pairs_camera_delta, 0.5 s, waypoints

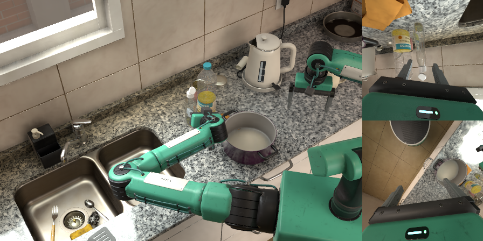R 419 -49 1573, 3 69 72, -98 -13 16, 110. L 61 -35 1850, -30 -33 89, -95 1 -32, 55. Camera 2372, -2 -69 -72

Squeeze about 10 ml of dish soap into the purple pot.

R: rotation rx=+0.1 ry=+0.0 rz=+0.0 | L: position x=+6 y=+11 z=+6 rotation rx=-0.5 ry=+5.1 rz=-15.7 grip=+1
